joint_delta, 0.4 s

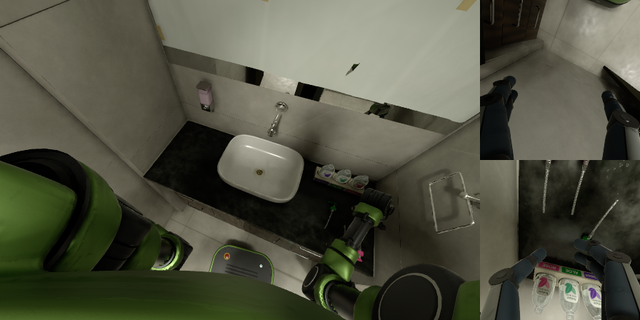R joints 28 -1 102 -32 -69 -124, 447 -480 139, 12 -6 -99, -18 98 -8, 42, tips 0 -30 146, 12 29 147, -12 29 147. L joints 73 -3 103 -35 -106 -66, 134 593 122, 7 19 -98, -98 -19 -10, 126, tips 0 75 145, 12 -74 147, -12 -74 146. Torso joints 814. Base. Camera 99 17 955, 51 13 -85, 24 -97 0

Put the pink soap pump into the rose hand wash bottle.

R593399518465588588501t500500500i500500500m500500500 L499500500500500501500i500500500m500499500 B500500500
